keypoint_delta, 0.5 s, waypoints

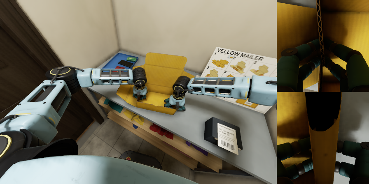R 235 541 290, 13 99 -3, 96 -13 -23, 5, tips 18 -18 107, 19 4 105, -19 4 105, -19 -17 105. L 15 519 373, 5 98 19, 98 -1 -22, 0, tips 19 6 130, 19 -8 130, -19 -10 131, -19 4 131. Base. Head 14 52. Camera 1361, 0 78 62, 100 0 0

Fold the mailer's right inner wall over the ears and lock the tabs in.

R501512501506499496496500499t500502499i500497499m500496498r500503500 L500484498499500498499500498t500502500i500498500m500498500r500502500 B500500500
